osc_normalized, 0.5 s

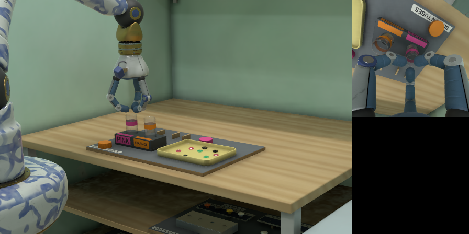R 526 147 95, -1 0 -100, -6 100 1, 15, tips 0 -16 132, 14 7 132, -14 8 132. Base. Camera -382 -1025 406, 65 72 -22, 74 -67 -3

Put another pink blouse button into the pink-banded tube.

[0.082, -0.711, -0.175, 0.003, -0.001, 0.097, 0.75, 0.000, 0.000, 0.000, 0.000, 0.000, 0.000, 0.000, 0.000, 0.000, 0.000, 0.000, 0.000]
